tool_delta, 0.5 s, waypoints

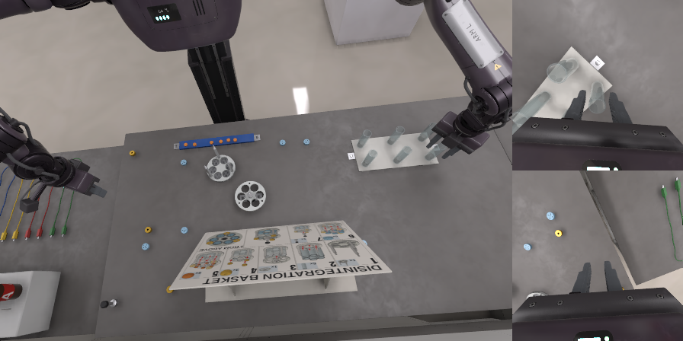R -498 633 226, 0 100 0, -95 0 31, 23. L 489 726 361, 0 100 0, 68 0 -73, 40. Base. Camera 790, -8 92 39, 100 9 0

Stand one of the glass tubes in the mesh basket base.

R500500500 L500499508500501500481 B500500500
